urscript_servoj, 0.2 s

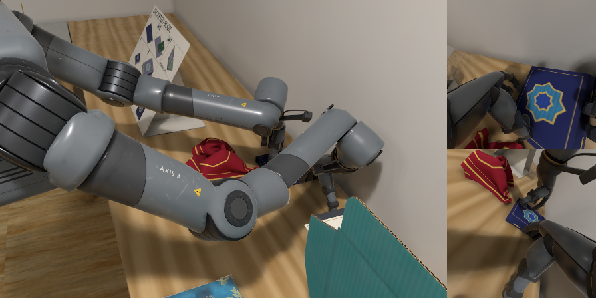R joints 42 23 -20 62 64 -76 -60, 663 -164 793, 1 -3 -100, 28 96 -2, 96, tips 17 -22 117, 30 114 119, 6 117 119, -19 116 116. L joints 55 3 -49 49 17 -86 95, 673 18 796, -12 -12 -99, -68 -71 17, 33, tips 17 -13 110, 27 -81 112, 6 -44 75, -13 -41 67. Torso joints 641. Base. Camera 18 -730 1448, 46 70 -54, 84 -54 1
servoj([0.7375, 0.4023, -0.3428, 1.0756, 1.1189, -1.3246, -1.0388]) # right
rq_move(0) # right
set_thumb([0.017, -0.022, 0.117]) # right
set_index([0.030, 0.114, 0.119]) # right
set_middle([0.006, 0.117, 0.119]) # right
set_ring([-0.019, 0.116, 0.116]) # right
servoj([0.9669, 0.0471, -0.8567, 0.8469, 0.2963, -1.5061, 1.6498]) # left
rq_move(167) # left
set_thumb([0.017, -0.013, 0.110]) # left
set_index([0.027, -0.081, 0.112]) # left
set_middle([0.006, -0.044, 0.075]) # left
set_ring([-0.013, -0.041, 0.067]) # left
set_torso([0.641])
set_base([0.000, 0.000, 0.0000])

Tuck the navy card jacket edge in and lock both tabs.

servoj([0.7506, 0.3990, -0.3581, 1.0615, 1.1063, -1.3326, -1.0243]) # right
set_index([0.031, 0.121, 0.115]) # right
set_middle([0.006, 0.117, 0.120]) # right
set_ring([-0.019, 0.117, 0.116]) # right
servoj([0.9606, 0.0598, -0.8460, 0.8605, 0.3091, -1.4973, 1.6249]) # left
rq_move(178) # left
set_thumb([0.017, -0.012, 0.110]) # left
set_index([0.026, -0.072, 0.111]) # left
set_base([0.000, 0.000, -0.0005])
